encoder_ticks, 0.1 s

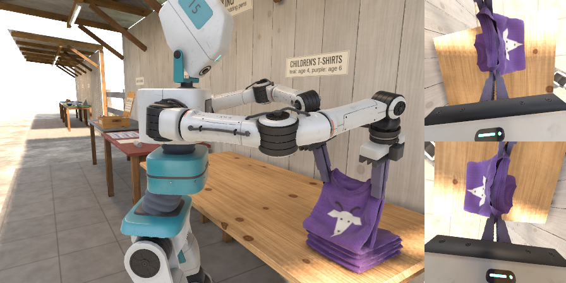R joints 87 27 -72 56 -91 87 -100, 641 -180 224, 14 28 -95, 77 57 28, 7. L joints 104 -1 -101 73 -91 82 21, 540 -46 223, 30 6 -95, -76 -60 -27, 6. Torso joints 379. Base. Camera 250 -997 506, -9 98 -18, 100 9 0
3032,2361,1228,2684,1014,3038,910,7,3236,2039,898,2884,1015,2977,2291,6,379,0,0,2048

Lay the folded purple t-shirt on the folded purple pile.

3012,2348,1231,2668,1005,2992,901,4,3225,2037,871,2880,982,2962,2299,4,379,0,0,2048
